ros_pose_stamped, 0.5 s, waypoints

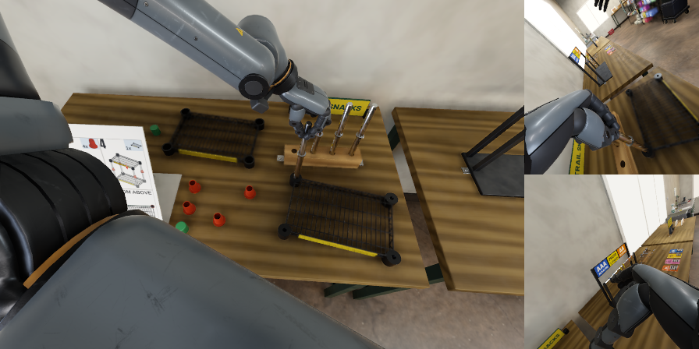R 466 -346 411, 59 61 -53, 72 -70 0, 96, tips 17 -13 122, 29 106 123, 6 107 125, -18 107 121. L 478 117 239, 3 -1 -100, -48 87 -2, 0, tips 17 -41 123, 24 -50 123, 6 -65 125, -13 -42 57. Base. Camera 110 31 644, 47 25 -85, 47 -88 0
right_pose: {position: {x: 0.4660, y: -0.3458, z: 0.4107}, orientation: {x: -0.806, y: -0.342, z: -0.446, w: 0.187}}
right_gripper: {position: 0.0960}
right_thumb: {thumb_x: 0.0168, thumb_y: -0.0127, thumb_z: 0.1219}
right_index: {index_x: 0.0291, index_y: 0.1060, index_z: 0.1235}
right_middle: {middle_x: 0.0056, middle_y: 0.1070, middle_z: 0.1246}
right_ring: {ring_x: -0.0180, ring_y: 0.1068, ring_z: 0.1211}
left_pose: {position: {x: 0.4776, y: 0.1174, z: 0.2389}, orientation: {x: -0.250, y: 0.968, z: -0.008, w: 0.012}}
left_gripper: {position: 0.0002}
left_thumb: {thumb_x: 0.0167, thumb_y: -0.0407, thumb_z: 0.1228}
left_index: {index_x: 0.0238, index_y: -0.0501, index_z: 0.1229}
left_middle: {middle_x: 0.0056, middle_y: -0.0645, middle_z: 0.1246}
left_ring: {ring_x: -0.0135, ring_y: -0.0422, ring_z: 0.0569}
base: {forward: 0.0000, left: 0.0000, turn_left: 0.000}

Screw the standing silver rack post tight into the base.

right_pose: {position: {x: 0.4663, y: -0.3450, z: 0.4106}, orientation: {x: -0.806, y: -0.342, z: -0.446, w: 0.187}}
left_pose: {position: {x: 0.4778, y: 0.1229, z: 0.2378}, orientation: {x: 0.023, y: 1.000, z: 0.003, w: 0.009}}
left_gripper: {position: 0.0000}
left_thumb: {thumb_x: 0.0194, thumb_y: -0.0630, thumb_z: 0.1127}
left_index: {index_x: 0.0228, index_y: -0.0415, index_z: 0.1190}
left_middle: {middle_x: 0.0056, middle_y: -0.0518, middle_z: 0.1191}
left_ring: {ring_x: -0.0135, ring_y: -0.0432, ring_z: 0.0559}
base: {forward: 0.0001, left: 0.0000, turn_left: 0.000}
